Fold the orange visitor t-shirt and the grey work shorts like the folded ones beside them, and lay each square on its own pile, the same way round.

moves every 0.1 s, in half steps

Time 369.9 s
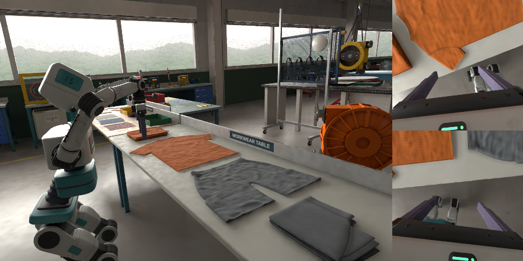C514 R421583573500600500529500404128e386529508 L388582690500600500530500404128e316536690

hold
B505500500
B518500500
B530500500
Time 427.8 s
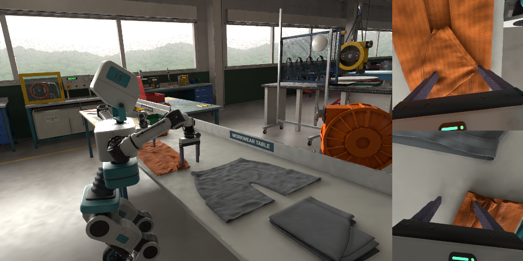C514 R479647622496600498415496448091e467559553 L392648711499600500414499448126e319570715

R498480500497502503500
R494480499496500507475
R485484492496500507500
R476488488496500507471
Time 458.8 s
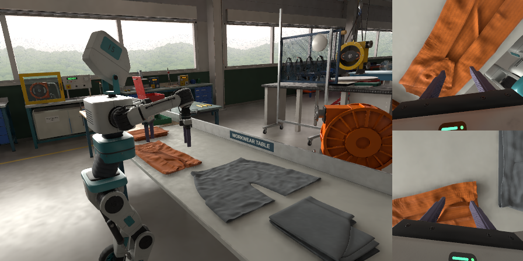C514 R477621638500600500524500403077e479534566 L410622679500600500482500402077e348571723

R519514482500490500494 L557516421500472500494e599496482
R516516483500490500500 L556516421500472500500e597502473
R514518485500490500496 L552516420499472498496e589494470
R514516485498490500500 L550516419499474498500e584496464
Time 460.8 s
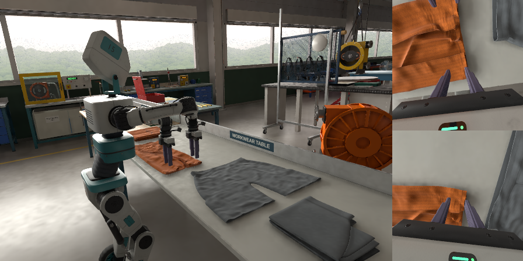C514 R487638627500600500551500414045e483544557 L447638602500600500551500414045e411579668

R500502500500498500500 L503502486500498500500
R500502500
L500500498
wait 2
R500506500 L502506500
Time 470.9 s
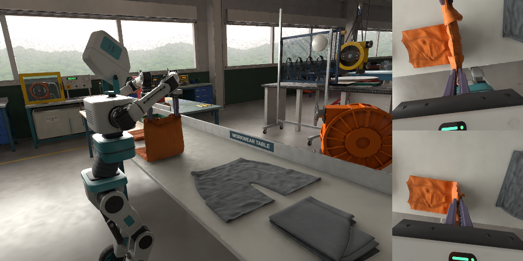C514 R460576665500600500552500415007e460518590 L420576641499600501552501415007e385524704

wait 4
R502500499500502500500 L500500498 B500500501
B500500503
R502500499 B500500505
R503500497 L502498499500502500500 B500500506
R504500493500502500500 L503498497 B500500507
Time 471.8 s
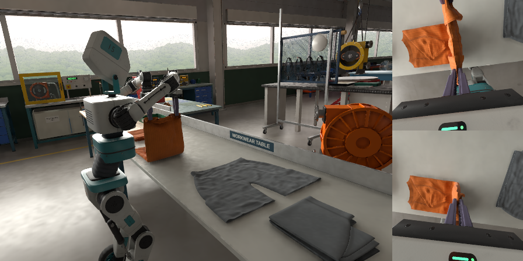C514 R460576666500600500553500415007e460518591 L419576641499600501553501415007e384524704

R506500491 L505500495500502500500 B500500509
R509498490500502500500 L506500493500502500500 B500500510
R509498490500504500500 L506500493500504500500 B500500511
R509500486500504500500e505492487 L506500493500504500500 B500500513
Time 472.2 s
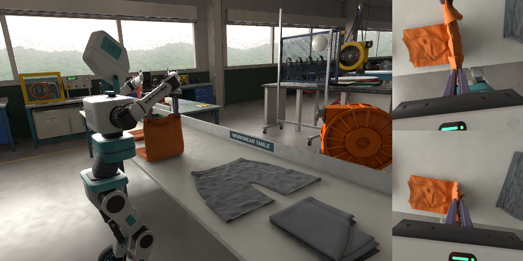C514 R459576667500600501553501415007e462518592 L419576641499600501553501415007e382524704

R512500484500504500500 L508500492500504500500 B500500514
R514500485500506500500 L509500490500506500500 B500500515
R514500483500506500500 L511500488500506500500 B500500516
R515500479500506500500 L511500488500506500500 B500500517
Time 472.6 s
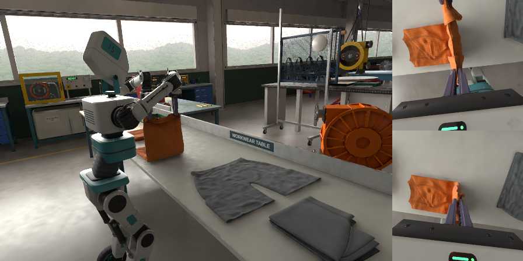C514 R459576667500600501554500416007e464516592 L419576642499600501554502416007e379524702

R516500477500506500500 L511500488500506500500 B500500518
R518500477500506502500 L511500486500506500500 B500500519
R518500475498508501500 L511500486498508500500 B500500520
R520500474498508500500 L512500484499508498500 B500500521
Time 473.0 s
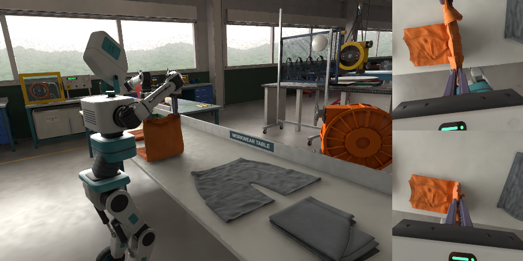C514 R458576668499600500554500416007e467516594 L418576642499600501554501416007e376524701

R520500474500508500500 L514500485500508498500 B500500522
R521498472500508500500 L516500483500508500500 B500500522
R523500471500508500500 L516500483500508500500 B500500522
R526500469500508500500 L514500483500508500500 B500500523
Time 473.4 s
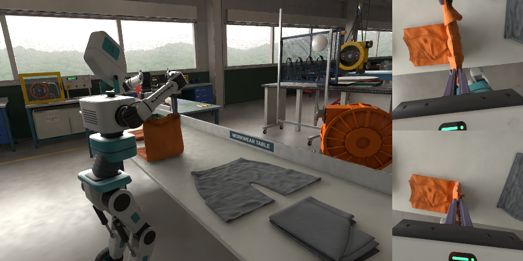C514 R458576668500600500555500416007e471516594 L418576642500600501555501416007e372524699

R524500469500510500500e516492467 L515500481500510500500 B500500524
R524500469500510500500 L517500481500510500500 B500500524
R524500469500510500500 L517500481500508500500 B500500524
R526500467498510500500 L517500481500510500500 B500500525
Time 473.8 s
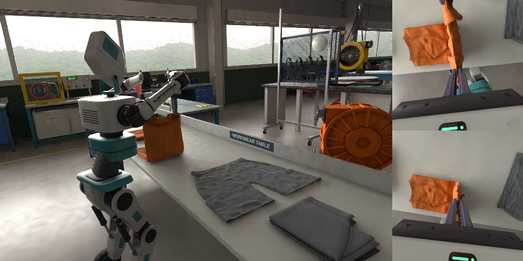C514 R457576669500600501555501416007e475515595 L418576642499600501555501417007e369524696

R526500467498510500500 L517500481500510500500 B500500525
R526500467500508500500 L517500481500510500500 B500500524
R526500467500508500500 L519500482500510500500 B500500524
R526500467500510500500 L519498480500510498500 B500500524
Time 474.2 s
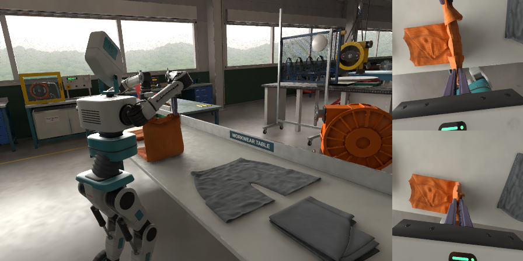C514 R458576669500600500555500417007e479515596 L418576642499600501555501416007e365524693

R526498467500510500500 L517498481500510498500 B500500524
R524498467500510500500 L517500481500510500500 B500500524
R524500467498510500500e512496466 L517500481500508500500 B500500523
R526500469498510500500 L517500481500508500500 B500500523
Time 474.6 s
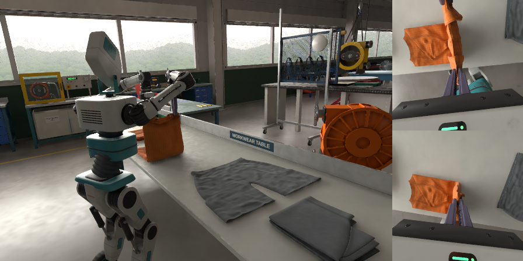C514 R458576668500600500555500416007e482515597 L418576642500600501555501417007e362524689

R526500469500510500500 L517500481498510500500e516494485 B500500522
R524500469500508500500 L516500483498510500500 B500500521
R523500471500508500500 L516500483500508500500 B500500521
R523500471498508500500 L514500483500508500500 B500500520
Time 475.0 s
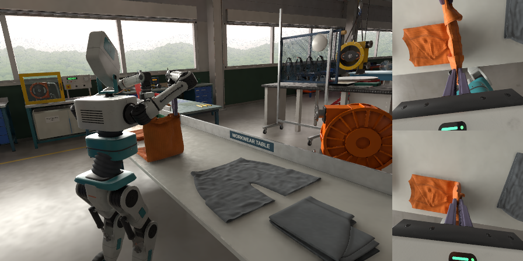C514 R458576668500600501555501416007e485516598 L418576642500600501555501416007e359523686

R521500472498508500500 L514500483500508500500 B500500519
R520500474500508500500 L514500485500508500500 B500500518
R520500474500508500500 L514500485500508500500 B500500517
R520500474500508500500 L514500485500508498500 B500500516
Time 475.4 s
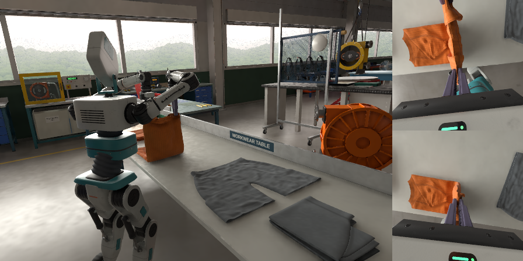C514 R458576668500600500554500416007e488517599 L418576642499600501554501416007e358523683

R518500475500508500500 L513500487500508498500 B500500515
R517498479500506500500 L511500488500506500500 B500500514
R515500481500506500500 L509498488500506500500 B500500512
R515500481500506500500 L509498488500506500500 B500500511
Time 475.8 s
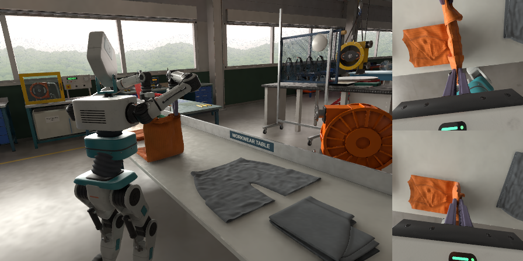C514 R459576667500600501553501415007e490519599 L419576642500600501553501415007e357523681

R514500483500504500500 L509500490500504500500 B500500510
R512500484498504500500 L508500492500504500500 B500500509
R509500486498504500500e502498484 L508500492500504500500 B500500507
R509500488500504500500 L506500493500504500500 B500500505
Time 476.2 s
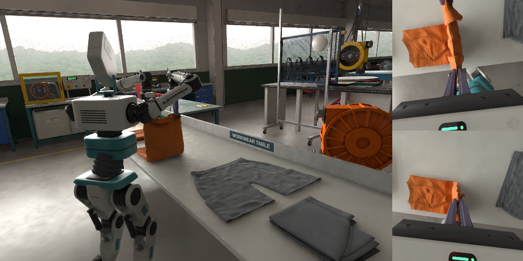C514 R460576666500600500553500415007e491519599 L419576641500600501553501415007e356523679

R509500490 L506500493 B500500504
R506498493500502500500 L505500495500502500500 B500500503
R503498495 L503500497
R503500495 L500500498500502500500
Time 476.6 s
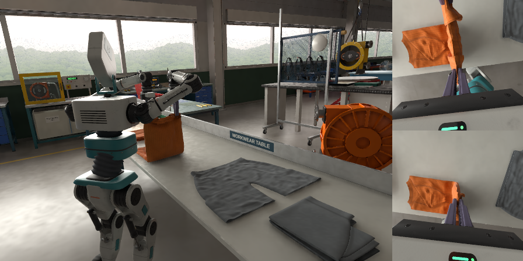C514 R460576665500600500552500415007e492520598 L420576641500600501552501415007e357524678

R503500495500502500500 L500500498
R503500497 L502500499
hold
hold
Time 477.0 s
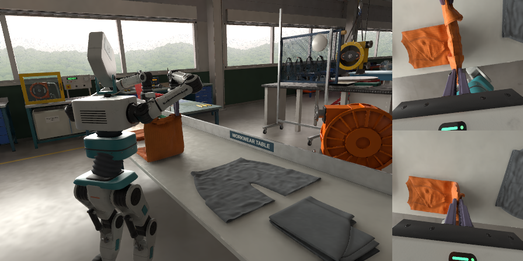C514 R461576664500600500551500414007e492520597 L420576640500600501552501414007e357524677

hold
hold
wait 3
R500502502 L500502502
R497502505 L497504505e491490502
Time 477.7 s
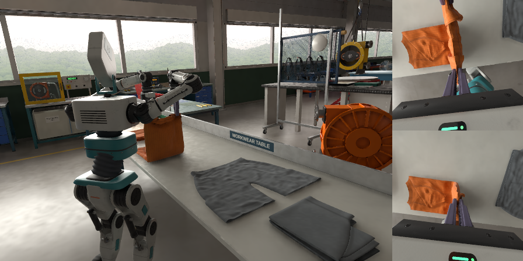C514 R461576665500600500551500414007e492520597 L420576640500600501552501414007e357524677

R495506511 L493506511e485484503
R492508515 L491508514e484490507
R490512518 L492510519e485500513
R487514522 L488514524e484506517
